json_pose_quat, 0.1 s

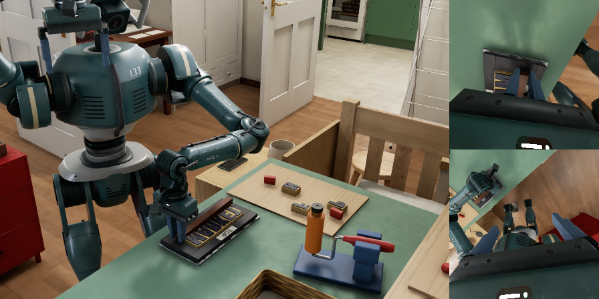R 317 -126 1328, 0 0 -100, 0 -100 0, 110. L 424 47 883, -1 4 -100, -91 -41 -1, 19. Base. Camera 1369 -326 1627, -79 42 -44, 47 88 1
{"right": {"position": [0.317, -0.126, 1.328], "rotation": [0.001, -1.000, 0.000, 0.000], "gripper": 0.110}, "left": {"position": [0.424, 0.047, 0.883], "rotation": [0.014, -0.838, 0.545, 0.015], "gripper": 0.019}, "base": [0.000, 0.000, 0.000]}

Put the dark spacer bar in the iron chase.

{"right": {"position": [0.318, -0.126, 1.328]}, "left": {"position": [0.425, 0.045, 0.881], "rotation": [0.015, -0.841, 0.542, 0.009], "gripper": 0.000}}
